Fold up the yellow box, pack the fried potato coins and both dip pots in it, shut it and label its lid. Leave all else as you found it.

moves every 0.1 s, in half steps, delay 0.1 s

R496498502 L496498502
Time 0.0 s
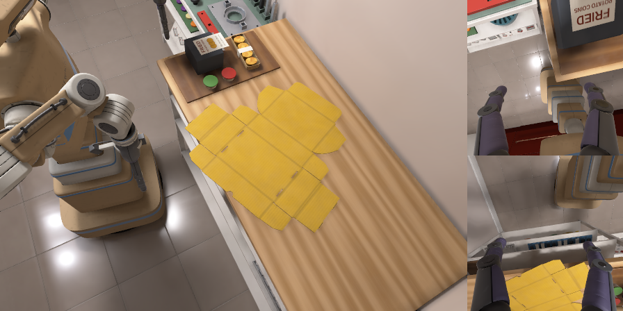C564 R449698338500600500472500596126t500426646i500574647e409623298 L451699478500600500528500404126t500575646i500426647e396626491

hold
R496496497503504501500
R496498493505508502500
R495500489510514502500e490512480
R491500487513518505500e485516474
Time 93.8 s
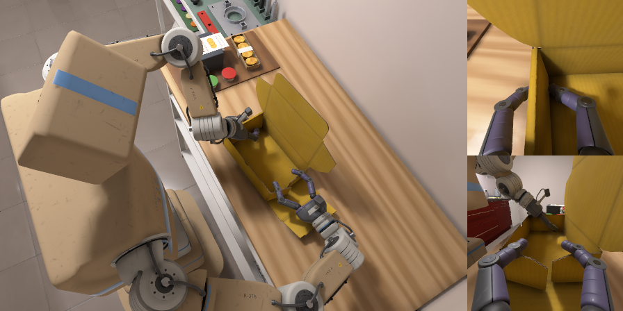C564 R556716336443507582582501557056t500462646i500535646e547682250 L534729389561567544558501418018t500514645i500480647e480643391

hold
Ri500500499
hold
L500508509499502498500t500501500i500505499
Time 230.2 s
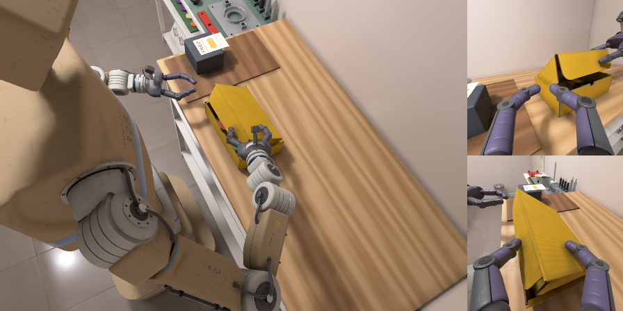C564 R525701370488547588599499514071t500454646i500541647e521666254 L480706412600500501501500400014t500515646i500485647e362680427

R502500499501502497500
Rt500504500i500499500
R498506496501502493500t500503500i500501500
R493516495504502485500t500502500i500502500
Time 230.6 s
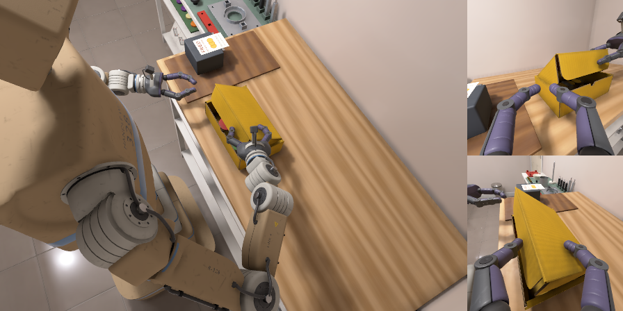C564 R525701370490546588599498513068t500455646i500540647e521666254 L480706413600500501501500400014t500515646i500485647e362680427

R489522492507502479500t500501500i500503500
R488524493506502477500 L497498499
R490524494506502479500i500501500
R493522495506504484500t500499500
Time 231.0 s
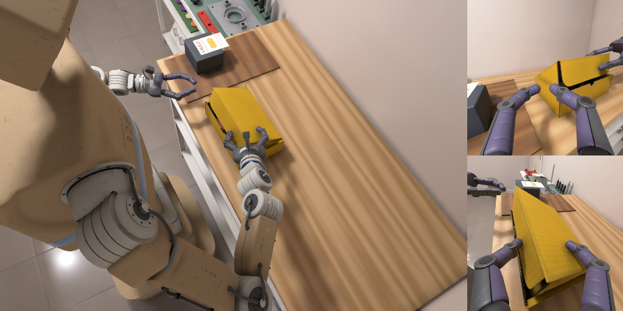C564 R523705369495544590598485512072t500454646i500543647e517669251 L480706412600500501501500400014t500515646i500485647e362680427

R495520494504504489500t500497500i500501500
R496518495502504495500t500498500
R492514493496502506500
R486508489492500524500t500502500
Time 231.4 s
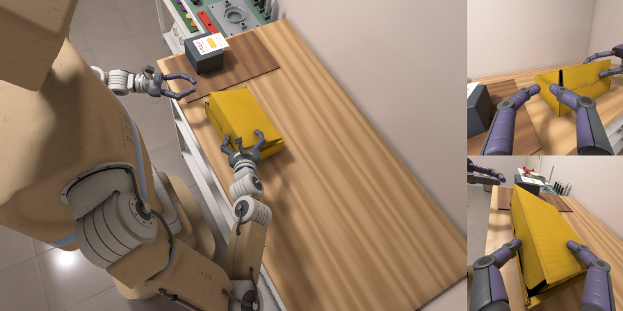C564 R522709369500541591597477510076t500452646i500544647e513672250 L480706413600500501501500400014t500515646i500485647e362680427

R488504490490500534500t500503500
R491508491490502534500
R495510494491504531500
R496512495492504529500i500496500
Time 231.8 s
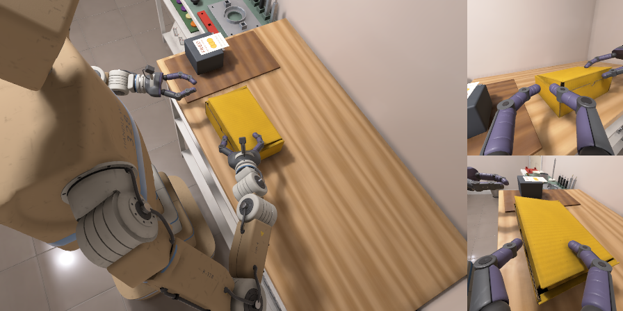C564 R520711368492546589599495511077t500454646i500547647e515671251 L480706413600500501501500400014t500515646i500485647e362680427

R498510496494502525500i500495500
R498506496496502520500
R498504496497500512500i500495500
R496504497t500498500i500498500
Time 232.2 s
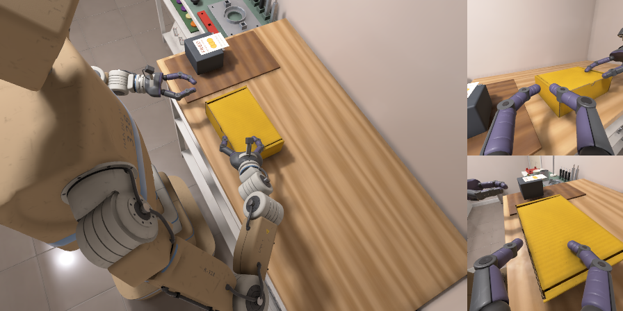C564 R520712367486547587599512509075t500455646i500546647e516671253 L480706413600500501501500400014t500515646i500485647e362680426

R496482497t500492500i500504500
R495444498i500506500
R500432500i500506500
R497460499i500504500
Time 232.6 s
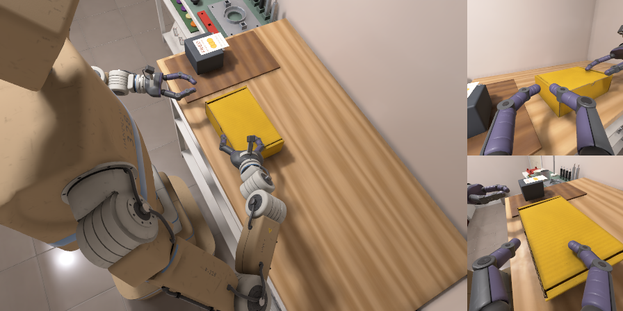C564 R520708367485548587599514510083t500449646i500548647e518669252 L480706413600500501501500400014t500515646i500485647e362680426

Re508490498
hold
R499498498
hold
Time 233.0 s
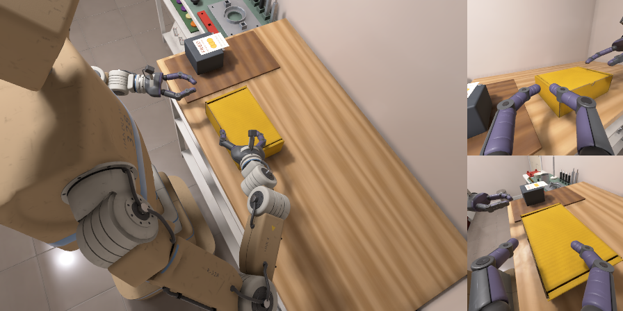C564 R520703367485548587599514509089t500447646i500552647e520666252 L480706413600500501501500400014t500515646i500485647e362680427

hold
hold
R502498499
hold
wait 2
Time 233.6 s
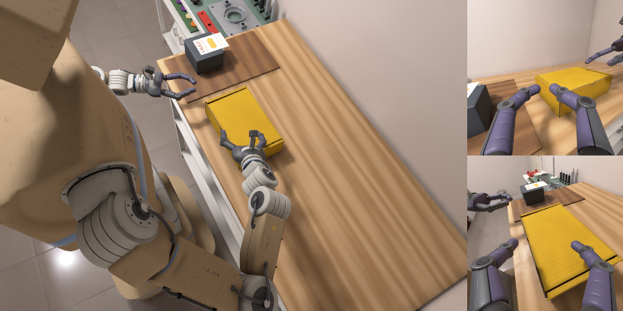C564 R520703367485548587598514510089t500447646i500552647e520666252 L480706413600500501501500400014t500515646i500485647e362680427

hold
B498503495
B495507488
B491512479
B488516470
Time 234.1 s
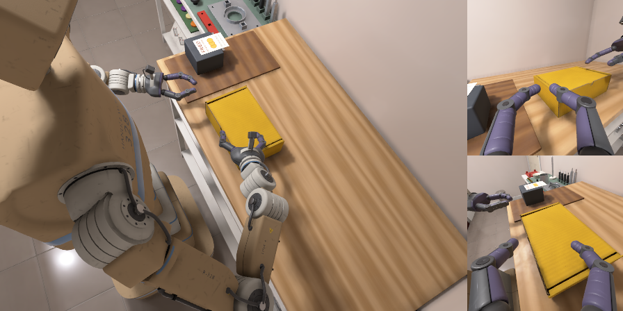C564 R519703366486548587599515507089t500447646i500552647e517666251 L480706412600501499499500400014t500515646i500485647e362680428

B484521461
B481526453
B478531445
B477534440
